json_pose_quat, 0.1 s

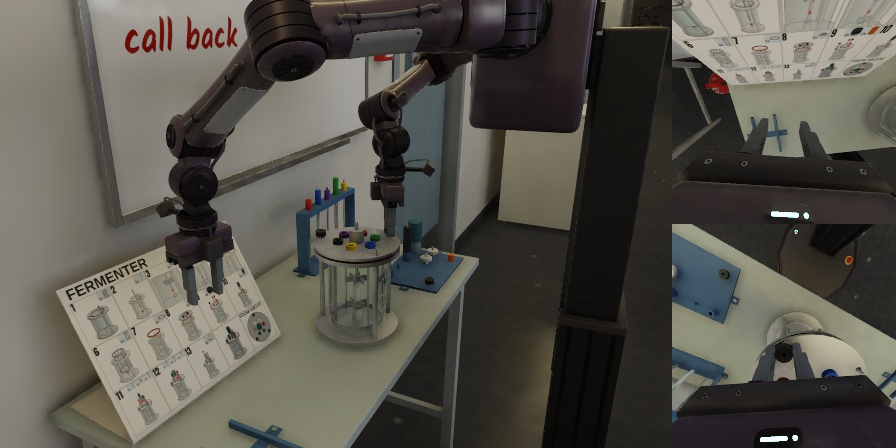R 337 -91 237, 0 0 -100, -47 88 0, 24. L 537 349 239, 0 0 -100, -29 -96 0, 44. Base. Camera -51 1050 691, 39 -85 -34, -91 -41 -2
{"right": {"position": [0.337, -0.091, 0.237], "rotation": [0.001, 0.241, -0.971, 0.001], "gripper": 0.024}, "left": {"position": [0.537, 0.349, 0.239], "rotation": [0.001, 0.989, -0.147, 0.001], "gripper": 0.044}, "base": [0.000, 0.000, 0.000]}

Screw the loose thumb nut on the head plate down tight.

{"right": {"position": [0.336, -0.091, 0.236], "rotation": [-0.001, 0.068, -0.998, 0.004], "gripper": 0.039}}
